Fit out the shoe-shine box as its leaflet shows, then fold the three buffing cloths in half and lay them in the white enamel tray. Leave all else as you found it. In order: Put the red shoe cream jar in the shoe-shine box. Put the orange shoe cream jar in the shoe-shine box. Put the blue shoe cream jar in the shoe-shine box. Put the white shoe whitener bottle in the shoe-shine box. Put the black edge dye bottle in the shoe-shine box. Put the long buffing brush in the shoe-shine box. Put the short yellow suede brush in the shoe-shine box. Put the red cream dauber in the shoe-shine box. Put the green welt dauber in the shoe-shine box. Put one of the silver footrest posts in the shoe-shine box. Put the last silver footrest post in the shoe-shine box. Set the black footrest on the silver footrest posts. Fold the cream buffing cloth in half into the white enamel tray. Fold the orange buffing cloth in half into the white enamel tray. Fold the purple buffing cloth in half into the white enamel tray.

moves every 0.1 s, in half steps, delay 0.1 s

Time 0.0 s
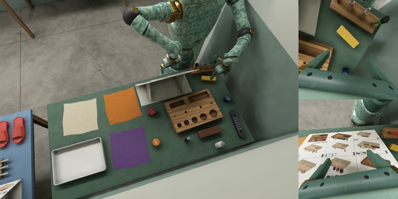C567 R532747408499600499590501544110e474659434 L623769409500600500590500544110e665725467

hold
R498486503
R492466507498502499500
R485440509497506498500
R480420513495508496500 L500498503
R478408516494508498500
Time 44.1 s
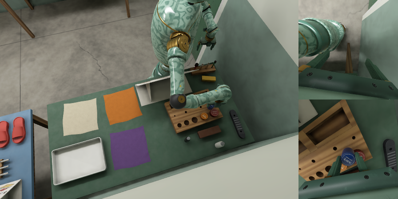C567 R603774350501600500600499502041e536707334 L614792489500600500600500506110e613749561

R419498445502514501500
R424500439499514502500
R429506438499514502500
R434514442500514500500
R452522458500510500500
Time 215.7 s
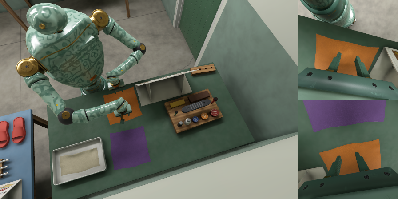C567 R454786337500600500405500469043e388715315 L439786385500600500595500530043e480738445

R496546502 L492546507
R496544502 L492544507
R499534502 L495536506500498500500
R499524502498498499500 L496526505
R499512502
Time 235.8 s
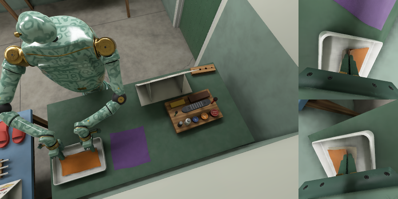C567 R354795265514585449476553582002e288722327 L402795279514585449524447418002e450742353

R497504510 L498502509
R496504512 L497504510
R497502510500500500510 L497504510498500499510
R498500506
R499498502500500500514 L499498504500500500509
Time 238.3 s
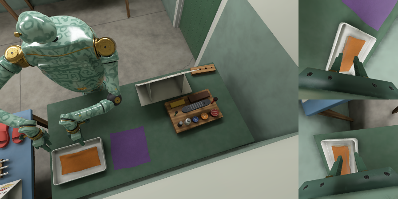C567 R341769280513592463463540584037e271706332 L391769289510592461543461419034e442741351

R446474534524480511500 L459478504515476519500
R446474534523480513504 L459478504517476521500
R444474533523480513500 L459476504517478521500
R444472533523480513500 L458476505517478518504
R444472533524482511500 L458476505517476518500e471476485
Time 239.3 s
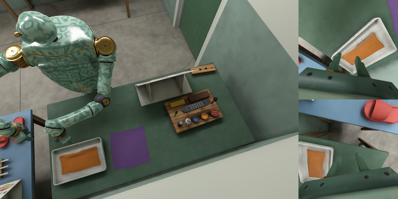C567 R316757295501600499434502576044e259694340 L372759290490598486577499437043e427731344

hold
hold
hold
hold
B500500506
B500500518
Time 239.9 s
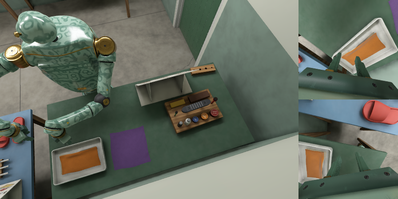C567 R316757295501600500434501575044e259694340 L372759290489598486578500437043e427731344

B499500532
B499499544
B498499555
B498499565
B498500572
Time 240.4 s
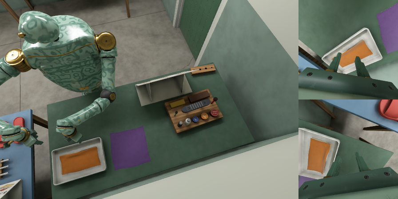C567 R333757288501600500424501565044e269694327 L390759292491599485586500449043e435731351

B499499577
B498499580
B498499580
L499498502 B498500577
B498499571
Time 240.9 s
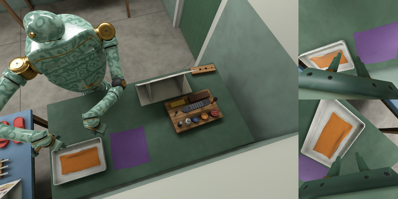C567 R370757282501600500409501541044e297694302 L423759302496598483597500475043e450731371

B498499564
B499499554
B499500543
B499500530
B500500517
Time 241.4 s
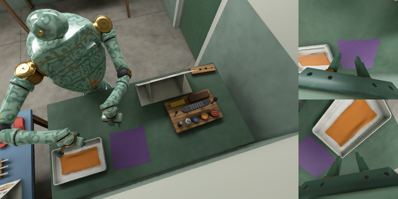C567 R396757285501600501402500522044e323694289 L445759314499598483600500494043e457731389

hold
hold
hold
hold
L507516498500496500500
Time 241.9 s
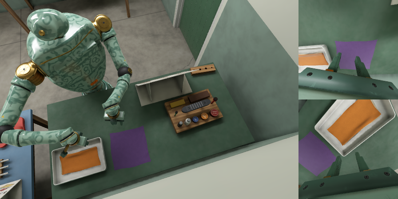C567 R398757285501600501402501520044e326694287 L446759316500598483600500496043e458731392

L512534491498492499500
L517554488497486500500
L524564485497482500500
L527570485497480500500
L525572484496480499500
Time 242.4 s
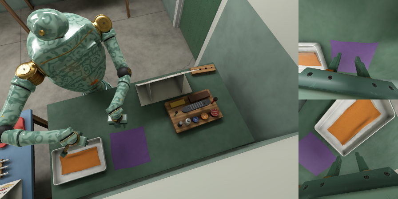C567 R398757285501600501402501520044e326694287 L451771313501598482600500507043e457733393

L525574484496480499500
L524572485496482499500
L520572487496488499500
L515572491497492500500
L509560495
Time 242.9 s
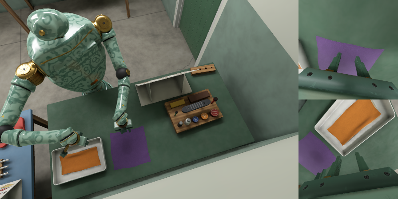C567 R398757285501600500402501520044e326694287 L456791309504598480598500521043e454734392

L504540498
L500520497
L500506500498500499500
hold
hold
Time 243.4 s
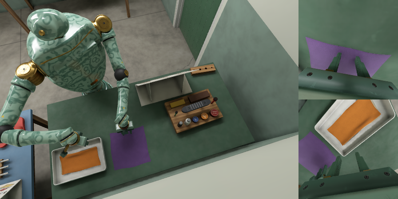C567 R398757285501600501402501520044e326694287 L457798308504598480597500522043e452734391

hold
hold
hold
L499500502
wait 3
L500500500
L500504500
L500506500
L500506500
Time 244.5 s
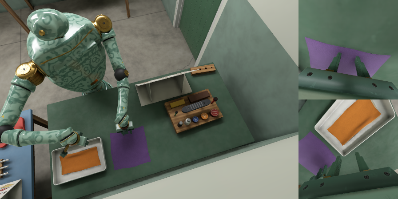C567 R398757285501600501402501520044e326694287 L457799308505598480597500522043e452734391

L500504500
L500504500
L501506498
L501508498
L500506500
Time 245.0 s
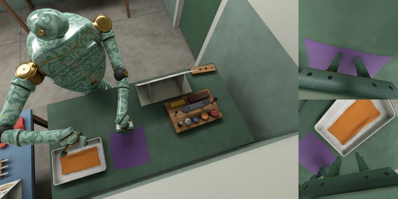C567 R398757285501600500402501520044e326694287 L457800308505598480597500522043e451734390

hold
L500506500500500500493
hold
L500504500
hold
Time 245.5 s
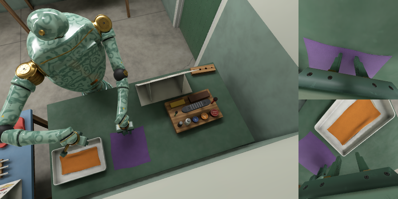C567 R398757285501600501402501520044e326694287 L457800308505598480597500522036e451733390

L500504500499500502493
L500506500
L500506500500500500500
hold
L500504500500500500492
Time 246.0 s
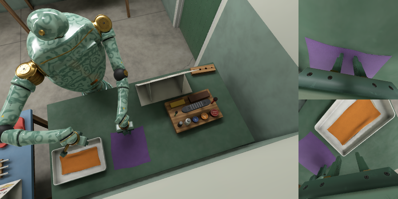C567 R398757285501600500402501520044e326694287 L457800308504598480597500522030e451734390

hold
L500506500
hold
L500506500500500500493
hold
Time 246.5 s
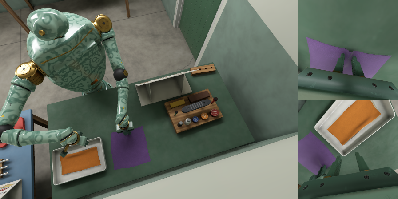C567 R398757285501600500402501520044e326694287 L457800308505598480597500522022e451733390

hold
L499504502
L499504502500500500492
L500506500500500500492
L502506501500500500495
hold
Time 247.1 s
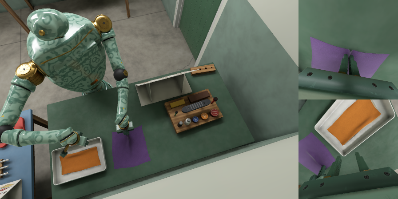C567 R398757285501600501402501520044e326694287 L457800308505598480597500522006e451733390

hold
hold
hold
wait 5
L498502506
L497498513
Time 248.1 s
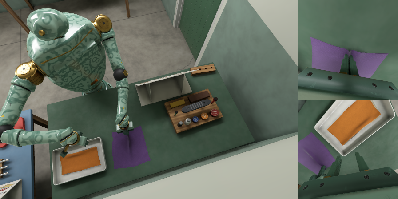C567 R398757285501600501402501520044e326694287 L457800308505598480597500522002e451733390

L495498524502500501500
L491498531
L487498533504500501500
L488500531
L490502533504498501500
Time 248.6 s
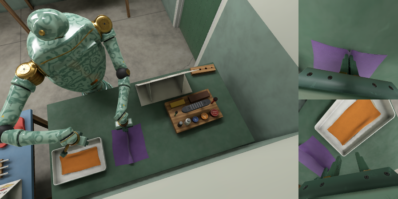C567 R398757285501600501402501520044e326694287 L455799314504598481597500522002e453740396

L490500533504498501500
L490500533504498501500
L488500531504500501500
L490500533504500501500
R502500501 L489500534506500502500
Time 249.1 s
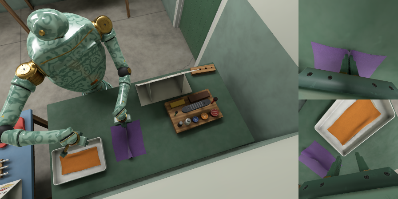C567 R398757285501600501402501520044e326694287 L453799322504599484597500523002e454745403

R513502503500496500500 L488500531504498501500
R529506505500494500500 L490502533504498501500
R545512507500490500500 L490500533504498501500
R555514510500486500500 L490500533
R560514511499484502500 L490500533504500501500
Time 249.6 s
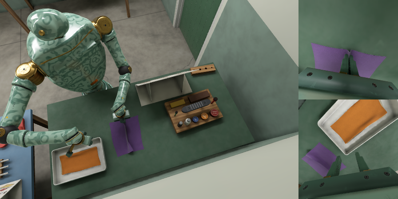C567 R405759286500600501401500515044e332695287 L450799331503599487597500525002e455750409

R561514509497486500500 L488502531504500501500
R561516509498486499500 L488502531506498502500
R563516510498486499500 L489502534
R563514510498486499500 L489500534504500501500
R563514510500486500500 L489502534504500501500
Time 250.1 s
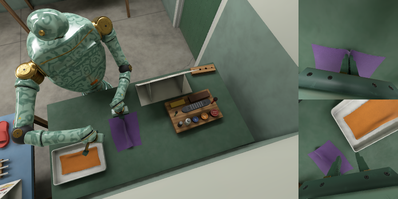C567 R421763289500600500400500502044e348698287 L447799339502599490597500526002e454754415

R560516511500486500500 L490502533506498502500
R557520514498484499500 L488502531506498502500
R555524517498486499500 L487502533
R551528519498488499500 L489502534506500499500
R549530522500490497500 L489502534507500500500
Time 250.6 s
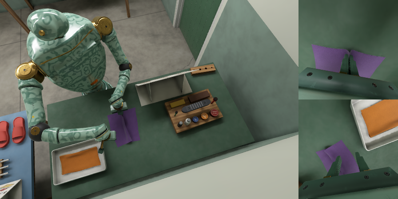C567 R437769293499600500401499489044e364702291 L444799347501600493596501527002e454757420

R546534525500490497500 L488502531e504506518
R544536529498490499500 L489502527504498501500
R544536529498490499500 L494502521
R544536529500490500500 L496502512
R543534526500490500500
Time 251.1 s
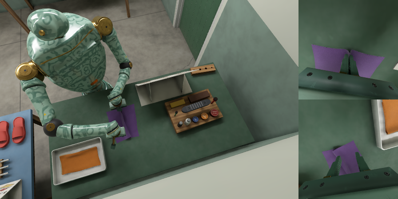C567 R448778299499600500402499480044e377708297 L442799353501600496596500527002e454759425

R536528522498492499500
R525518517500494497500
R511510509
hold
hold
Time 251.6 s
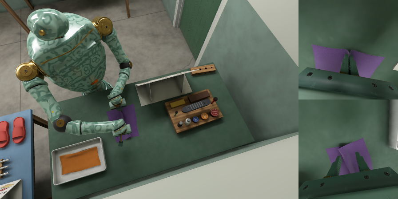C567 R455784304500600500403500474044e385713304 L442799353501600496596500527002e454759425

hold
hold
R500498500
R502498501
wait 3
R488508496500502500492
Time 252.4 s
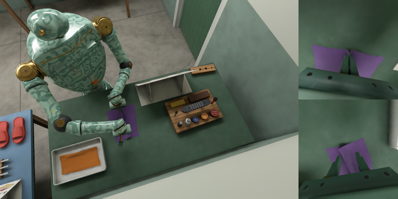C567 R455783304500600500403500474044e385713304 L442799353501600496596500527002e454759425

R476518492500506500478
R460530487500508500500e466508482
R454538485500510500493
R457546487500510500500
R467550490
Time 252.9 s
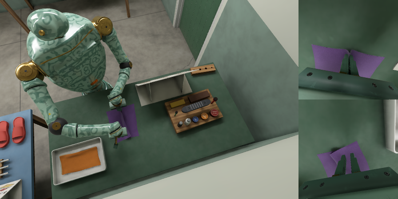C567 R447790301500600500402500481015e379715301 L442799353501600496596500527002e454759425

R482542494500504500500
R494532498
R499518502
hold
hold
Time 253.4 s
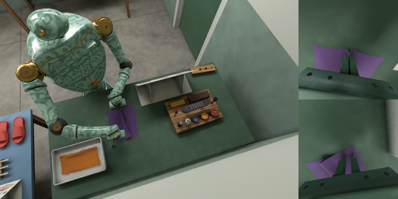C567 R444799300500600500401500483015e376720301 L442799353501600496596500527002e454759425

hold
R500500500
R500502500
hold
R499502502
R499504502
R500506500
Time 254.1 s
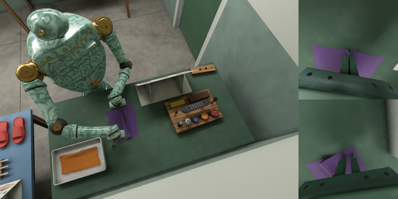C567 R444800299500600500401500483015e376720301 L442799353501600496596500527002e454759425

R496504499
R487504500500504500500
R480504500499506502497
R476504499499506502493
R474504498500508500505
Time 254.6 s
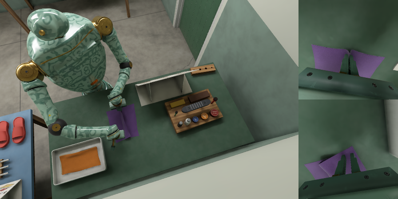C567 R443800300500600500401500485013e374720301 L442799354501600496596500527002e454759425

R476504499502508501509
R476504499500506503500
R476504499500506503500
R474504498500508500500
R474504498500508500500
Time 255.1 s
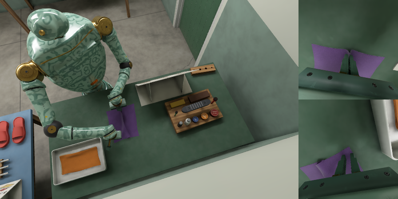C567 R437800299500600500400500491014e369720298 L442799354501600496596500527002e454759425

R473504499500508503500
R474506500500506503500
R474504498500506503500
R474504498500508503500
R474506498500508500500
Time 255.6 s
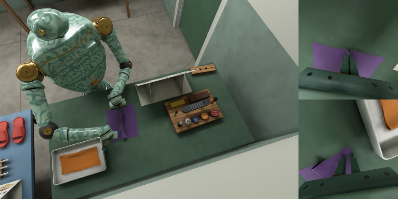C567 R432800299500600500400500497014e364719296 L442799354501600496596500527002e454759425

R474504498500508500500
R473504499500506503500
R473504499500506503500
R478504499500506503500
hold
